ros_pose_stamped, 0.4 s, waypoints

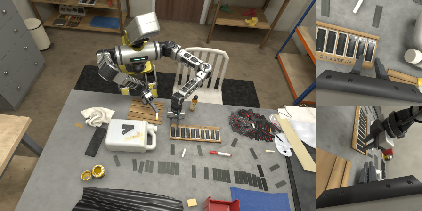R 420 45 814, 83 40 -39, 40 6 92, 1. L 516 140 757, 29 -9 -95, -31 -95 0, 33. Base. Camera 1096 -170 1848, -56 18 -81, 25 97 4
right_pose: {position: {x: 0.4196, y: 0.0454, z: 0.8143}, orientation: {x: 0.482, y: 0.678, z: 0.487, w: 0.265}}
right_gripper: {position: 0.0014}
left_pose: {position: {x: 0.5161, y: 0.1401, z: 0.7572}, orientation: {x: 0.976, y: -0.156, z: 0.151, w: 0.024}}
left_gripper: {position: 0.0328}
base: {forward: 0.0000, left: 0.0000, turn_left: 0.000}

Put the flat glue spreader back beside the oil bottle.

right_pose: {position: {x: 0.4197, y: 0.0635, z: 0.8144}, orientation: {x: 0.483, y: 0.678, z: 0.487, w: 0.265}}
right_gripper: {position: 0.0002}
left_pose: {position: {x: 0.5097, y: 0.1489, z: 0.7689}, orientation: {x: 0.982, y: -0.149, z: 0.110, w: 0.027}}
left_gripper: {position: 0.0298}
base: {forward: -0.0002, left: 0.0000, turn_left: 0.000}
